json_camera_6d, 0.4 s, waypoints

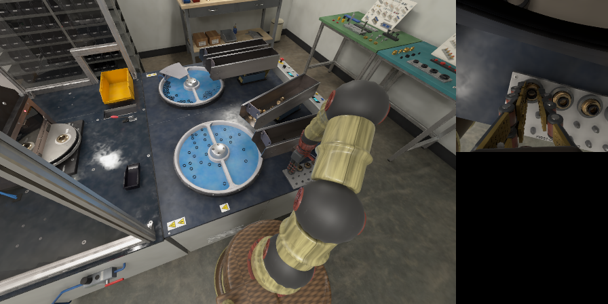R 367 92 1011, 0 59 81, 79 -50 36, 16. Base. Camera 903, 0 -58 -81
{"arm": {"position": [0.367, 0.092, 1.011], "rotation": [-0.613, -0.640, 0.464, 0.790, -0.497, 0.359], "gripper": 0.016}, "base": [0.000, 0.000, 0.000]}

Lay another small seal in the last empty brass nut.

{"arm": {"position": [0.367, 0.094, 1.013], "rotation": [-0.520, -0.691, 0.503, 0.854, -0.421, 0.305], "gripper": 0.009}, "base": [0.000, 0.000, 0.000]}
